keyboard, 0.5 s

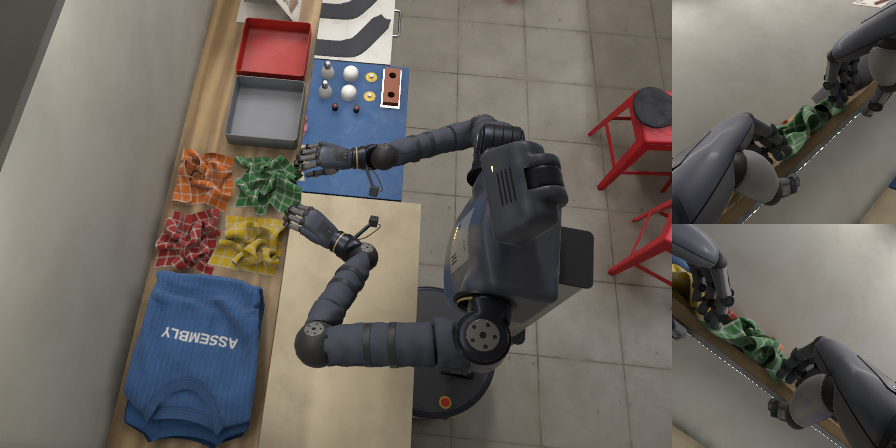R -68 1377 746, -76 65 -1, -65 -76 -6, 27, tips 15 27 124, 21 68 126, 4 69 125, -13 67 122, -28 69 109. L -85 1377 609, -65 65 39, 53 76 -39, 26, tips 15 -27 124, 21 -68 126, 4 -68 125, -12 -66 122, -27 -68 109. Base. Camera 1784, 1 92 39, 100 -1 0

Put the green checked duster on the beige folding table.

R> a2 r4 s1 x16 thumb 0 5 0 index 0 -8 0 middle 0 -7 0 ring 0 -6 0 little 0 -6 0 L> d1 r5 w2 x13 thumb 0 -6 1 index 0 6 0 middle 0 6 0 ring 0 6 0 little 0 7 0
